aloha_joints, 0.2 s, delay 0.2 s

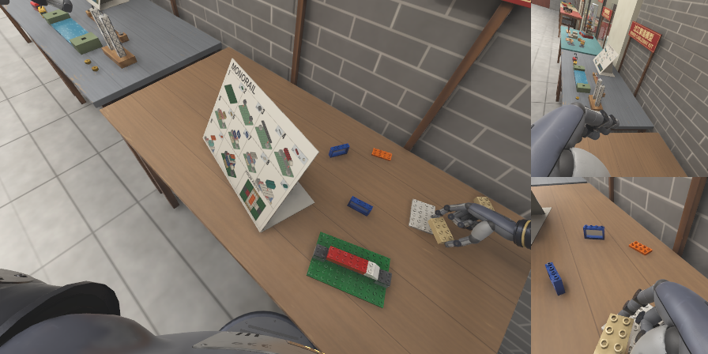R joints 4 42 7 80 87 -72 -25, 470 -373 72, -16 54 -82, 95 30 1, 38, tips 16 11 125, 15 84 125, 7 45 63, -10 43 56, -22 42 51. L joints 13 79 40 139 67 -94 111, 420 368 560, 73 -39 -56, -52 -85 -8, 96, tips 15 12 123, 21 -106 124, 4 -106 125, -13 -107 122, -28 -104 102. Torso joints 780. Base. Head 13 55. Camera 120 16 680, 55 12 -82, 22 -98 0
[0.229, 1.376, 0.704, 2.432, 1.167, -1.644, 1.932, 1.00, 0.015, 0.012, 0.123, 0.021, -0.106, 0.124, 0.004, -0.106, 0.125, -0.013, -0.107, 0.122, -0.028, -0.104, 0.102, 0.063, 0.725, 0.118, 1.391, 1.521, -1.260, -0.435, 0.40, 0.016, 0.011, 0.125, 0.015, 0.084, 0.125, 0.007, 0.045, 0.063, -0.010, 0.043, 0.056, -0.022, 0.042, 0.051, 0.780, 0.000, 0.000, 0.000, 0.221, 0.966]

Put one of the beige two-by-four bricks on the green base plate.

[0.230, 1.376, 0.704, 2.432, 1.167, -1.644, 1.932, 1.00, 0.015, 0.012, 0.123, 0.021, -0.106, 0.124, 0.004, -0.106, 0.125, -0.013, -0.107, 0.122, -0.028, -0.104, 0.102, 0.139, 0.682, -0.038, 1.479, 1.522, -1.383, -0.508, 0.24, 0.019, 0.048, 0.115, 0.019, 0.047, 0.116, 0.007, 0.045, 0.063, -0.011, 0.042, 0.056, -0.021, 0.042, 0.051, 0.780, 0.000, 0.000, 0.000, 0.221, 0.966]
